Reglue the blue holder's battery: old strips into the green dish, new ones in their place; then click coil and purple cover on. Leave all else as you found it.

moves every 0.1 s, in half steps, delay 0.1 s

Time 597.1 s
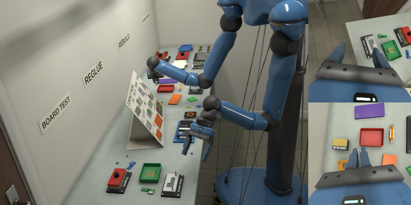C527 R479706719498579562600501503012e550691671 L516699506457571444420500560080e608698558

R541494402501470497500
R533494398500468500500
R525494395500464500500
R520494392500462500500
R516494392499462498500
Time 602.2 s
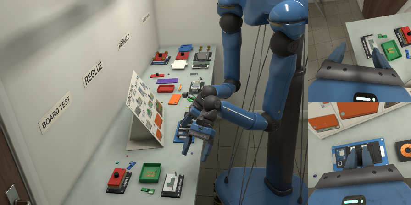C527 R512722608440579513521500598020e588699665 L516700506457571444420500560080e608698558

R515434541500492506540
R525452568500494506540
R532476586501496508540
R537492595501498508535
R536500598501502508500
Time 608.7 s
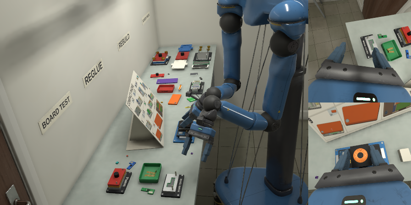C527 R511719607431571515521500598059e588699666 L516699506457571444420500560080e608698558

R500520500501500502500
R503518501
R502512499
R500506500
hold
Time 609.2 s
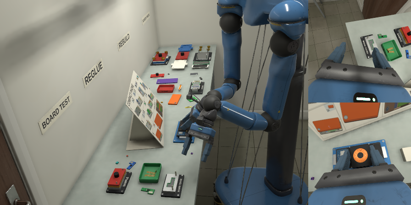C527 R511723607430570515521500598059e589699667 L516699506457571444420500560080e608698558

hold
R500500500500500500509
hold
hold
hold
R499496498
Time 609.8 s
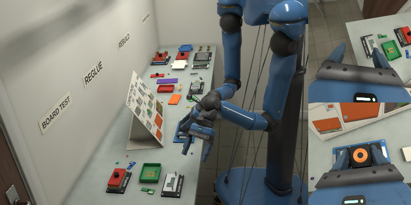C527 R511723607430570515521500598068e589699667 L516699506457571444420500560080e608698558

R499488498
R500484500500500500463
hold
hold
hold
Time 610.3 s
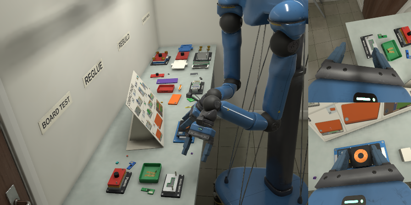C527 R511721607430570515521500598064e589699667 L516699506457571444420500560080e608698558

hold
hold
hold
hold
R500504500
R500510500
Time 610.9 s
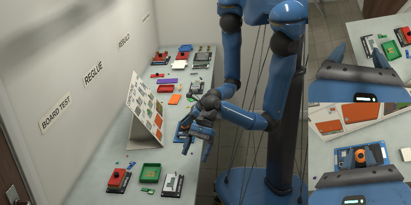C527 R511721607430570515521500598031e589699667 L516699506457571444420500560080e608698558

R500510500
R500506500
hold
hold
R498512501
R496522501
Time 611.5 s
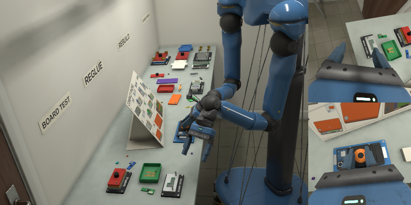C527 R511722607430570515521500598031e589699667 L516699506457571444420500560080e608698558

R497526503
R495528504
R495530504
hold
hold
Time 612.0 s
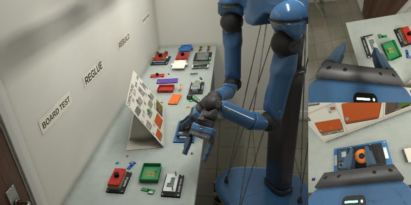C527 R511723606428568515521501598031e589699667 L516699506457571444420499560080e608698558

hold
hold
R502514506
R506496504499502492500
R501474497490506497500
R495452498477512502540
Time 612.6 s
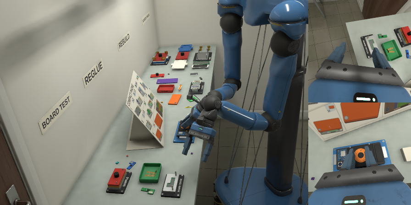C527 R511722607430570515521500598031e589699667 L516700506457571444420500560080e608698558

R483442523457532505540
R467440555440554505540
R461452580436566505540
R463468595437572504540
R465478602438576506540
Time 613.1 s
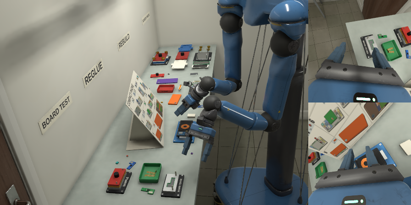C527 R506709614431572510548535580037e590699668 L516699506457571444420500560080e608698558

R470482603441578507530
R476486603443578506500
R478490602443578508500
R479492599442578511500
R483492598443580513500
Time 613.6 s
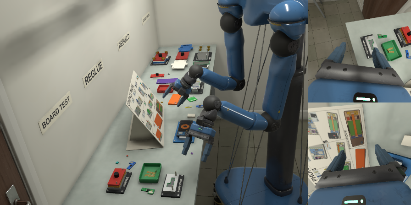C527 R497704645437576515575565490088e596698668 L516699506457571444420500560080e608698558

R485492599445580514500
R487492598446580516500
R489492598447580518500
R491490597445578518500
R493492596446578520500
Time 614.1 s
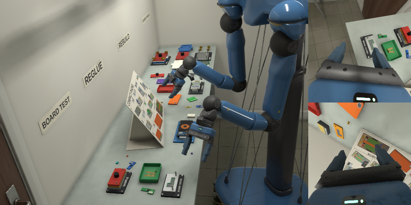C527 R493701673440577521527544415088e596699664 L516699506457571444420500560080e608698558

R495492598446578522500
R495492598445578525500
R496492599446578526500
R499492601446576526500
R499492601445574529500
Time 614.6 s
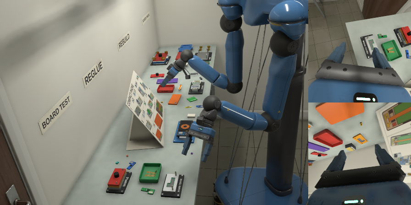C527 R492699700440576524453491412088e590699663 L516699506457571444420500560080e608698558

R499494601445574529500
R501496600443574530500
R501498602441572530500
R504500603439570531500
R506504602439570531500
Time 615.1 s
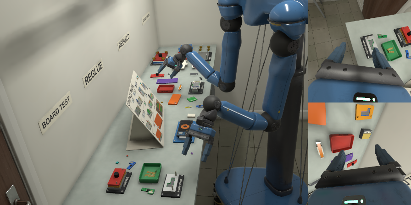C527 R492698729437573527423439481088e580699669 L516699506457571444420500560080e608698558

R505508600436568530500
R505512600435566531500
R506518598434564529500
R507528595431562526500
R508538591427560523500
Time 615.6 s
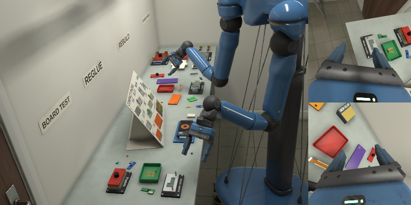C527 R494701757432570524458436565088e574696683 L516699506457571444420500560080e608698558

R508548578430556517500
R506556564435550513500
R503558537443538508500
R499552513458526503500
R496530501479514501500
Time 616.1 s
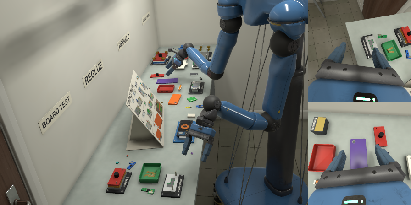C527 R495715776431571512507490599088e570690699 L516699506457571444420500560080e608698558

R499510496494504500500
R501500497
hold
hold
hold
hold
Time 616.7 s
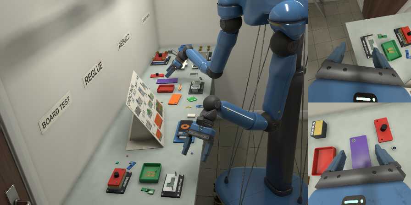C527 R495719776431572509513500599088e570690700 L516699506457571444420500560080e608698558

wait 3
R493518498
R486536497
R486542497
R488538496
R493530498
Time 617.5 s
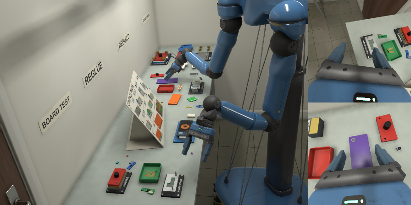C527 R493725776431572509513500599088e569690699 L516699506457571444420500560080e608698558

R497520499
R500508500
hold
hold
R500500500498500501479
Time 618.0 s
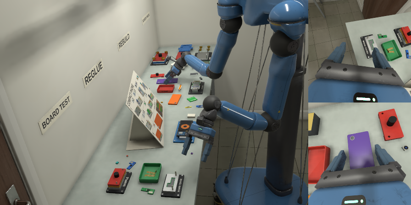C527 R492730776431572509513500599088e569690699 L516699506457571444420500560080e608698558

hold
hold
hold
hold
hold
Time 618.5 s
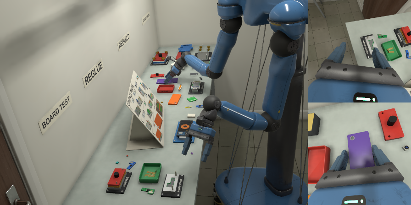C527 R492730776431572509513500599071e569690699 L516699506457571444420500560080e608698558

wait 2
R500496500
R500490500
R500482500
R502474499
R502476499
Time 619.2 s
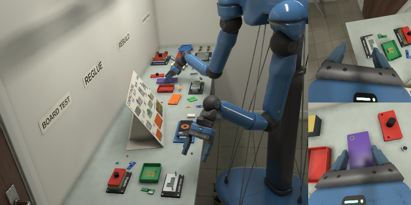C527 R492728776431572509513500599071e569690699 L516699506457571444420500560080e608698558

hold
hold
hold
R499474498500498500500
R500448489500496500500
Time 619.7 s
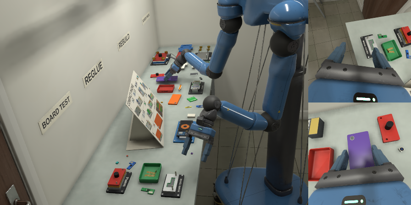C527 R492725775431572509513500599071e569690699 L516699506457571444420500560080e608698558

R506434464501490497500
R508434435499486498500
R510450411499482498500
R511470396500478500500
R510484390500476500500
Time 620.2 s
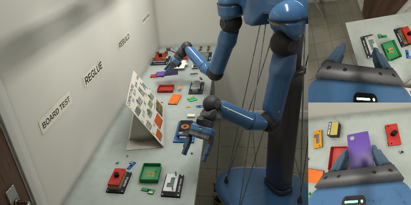C527 R493709763431573502503500600071e570692695 L516699506457571444420500560080e608698558

R510492388499474498500
R509494386499472498500
R507492387497472499500
R505490387497472499500
R505488385499470498500
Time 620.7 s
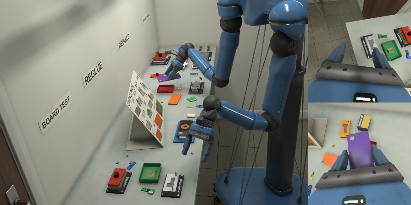C527 R496706735433573488482499598071e576697680 L516699506457571444420500560080e608698558

R505484385499468498500
R503482388500468500500
R505484387500468500500
R509488386497468499500
R512490387498468501500
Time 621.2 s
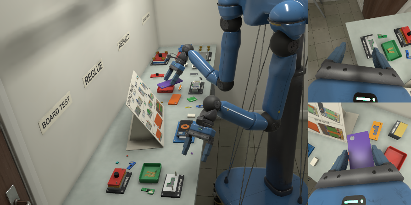C527 R497702701441574469453499588071e580699670 L516699506457571444420500560080e608698558

R514494388498468501500
R516498387498468501500
R518502387498468501500
R521506388498468501500
R523510389498468501500
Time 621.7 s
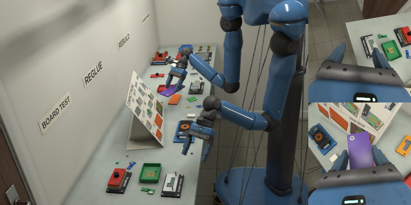C527 R501701670452574453429499571071e587699664 L516699506457571444420500560080e608698558

R524512391496468501500
R524514393496470501500
R526520392498470501500
R526522392498470501500
R525528395496472501500
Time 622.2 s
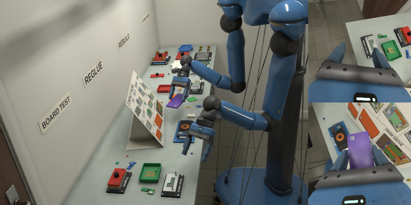C527 R507704640468573440412499547071e596699662 L516699506457571444420500560080e608698558

R524532397496474501500
R523540400497474499500
R521548407497478499500
R515550431498486501500
R507544457498492501500
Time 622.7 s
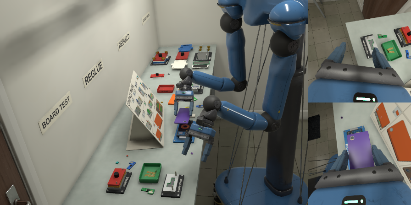C527 R513714612483572433403500524071e597698666 L516699506457571444420500560080e608698558

R503528480498496501500
hold
hold
hold
hold
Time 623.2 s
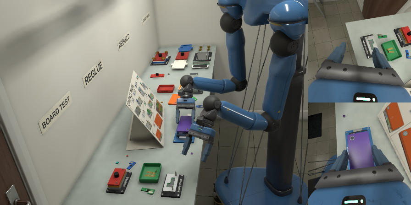C527 R514720606485572432402500521071e598698667 L516699506457571444420500560080e608698558

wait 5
R496504482
R492508467
R493508475
R497506491
R500506500
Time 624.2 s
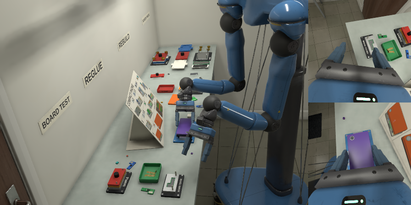C527 R513722602485572432402500521071e595699667 L516699506457571444420500560080e608698558

R501506502
R501504502
hold
hold
R500500500502500499510
R500500500500500500509
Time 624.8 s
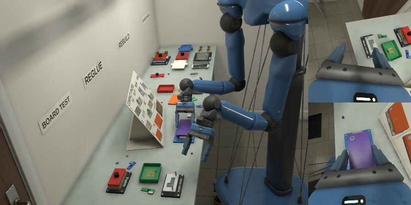C527 R513723602485572432402500521071e596699667 L516699506457571444420500560080e608698558

R500500500500500500500
hold
R500492500
R500482500
R500480500500500500463
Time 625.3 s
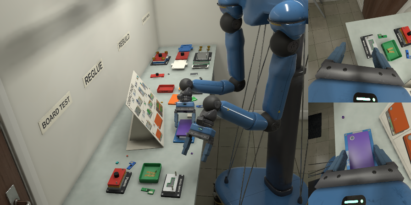C527 R513723602486572432402500521080e595699667 L516699506457571444420500560080e608698558

hold
hold
hold
hold
hold
R500504500
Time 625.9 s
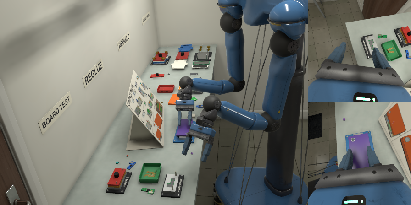C527 R513720602486572432402500521043e595699666 L516699506457571444420500560080e608698558

R500510500
R500510500
hold
hold
R501512497
R500520496
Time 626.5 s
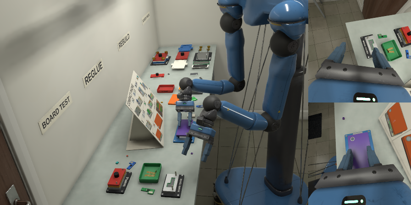C527 R513722602486572432402500521043e595699666 L516699506457571444420500560080e608698558

R500524496
R500526494
hold
R500528494
hold
hold
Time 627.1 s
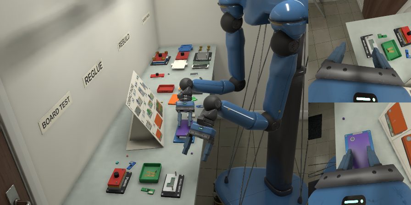C527 R513722602485571431402500521043e595699666 L516699506457570444420500560080e608698558

hold
R501510497
R501490504504500499537
R504458511
R506424521500500500500
R509406529
R507402531
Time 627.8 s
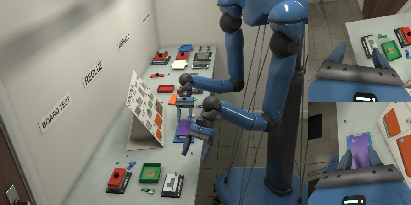C527 R513714604486572432402500521056e594699666 L516700506457571444420500560080e607698557

R504412528
R502430523
R502460512
R501486504
hold
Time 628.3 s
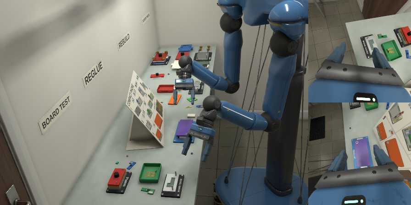C527 R515694611485572432402500521080e586699664 L516699506457571444420500560080e608698558

hold
hold
hold
hold
hold
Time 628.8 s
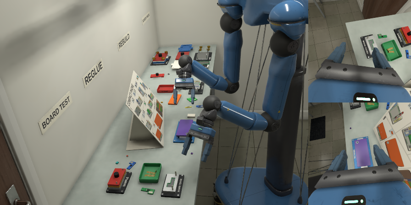C527 R515693611486572432402500521080e586699664 L516699506457571444420500560080e608698558

hold
hold
hold
hold
hold
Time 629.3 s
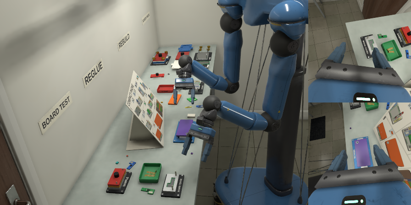C527 R515693611486572432402500521080e586699663 L516699506457571444420500560080e608698558

done
